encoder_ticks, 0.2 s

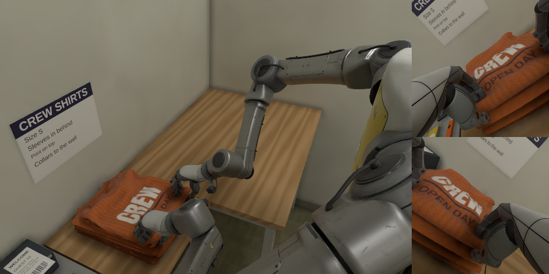R joints 66 36 -115 102 1 -67 125, 608 -72 78, 21 1 -98, 98 5 21, 30, tips 15 28 134, 25 73 136, 7 74 136, -11 74 131. L joints 42 41 -86 104 -6 -71 102, 597 124 79, 20 1 -98, -98 -4 -20, 29, tips 15 -28 134, 25 -73 136, 7 -73 136, -11 -74 131. Torso joints 855. Base. Camera 190 588 854, 37 -74 -56, -90 -45 0
2801,2452,743,3203,2063,1291,3471,30,15,28,134,25,73,136,7,74,136,-11,74,131,2526,2515,1071,3235,1984,1245,3207,29,15,-28,134,25,-73,136,7,-73,136,-11,-74,131,855,0,0,2048

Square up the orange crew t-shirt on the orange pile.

2799,2452,745,3197,2059,1296,3472,21,16,32,134,25,67,136,7,69,136,-11,69,131,2524,2510,1072,3228,1975,1240,3211,21,16,-33,134,25,-68,136,6,-68,136,-11,-69,131,855,0,0,2048
